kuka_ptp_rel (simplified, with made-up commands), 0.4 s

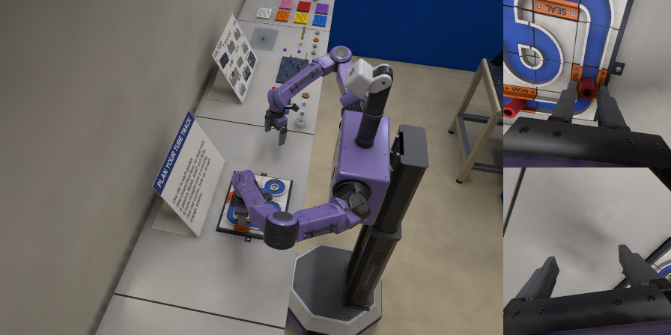R joints 135 71 43 130 -54 -94 36, 389 -268 107, 0 0 -100, -71 70 0, 94. L joints 118 45 52 118 -58 -78 87, 434 171 61, 0 0 -100, 0 100 0, 34. Torso joints 696. Base. Camera 237 1170 1425, 12 -68 -73, -98 -20 3

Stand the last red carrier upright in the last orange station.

R: PTP_REL {A1 -0.11, A2 -0.20, A3 0.03, A4 -0.07, A5 -0.03, A6 0.14, A7 0.01}
R: GRIP(94.0)
L: PTP_REL {A1 8.46, A2 10.63, A3 -0.77, A4 5.25, A5 6.08, A6 -9.27, A7 -1.60}
L: GRIP(71.7)
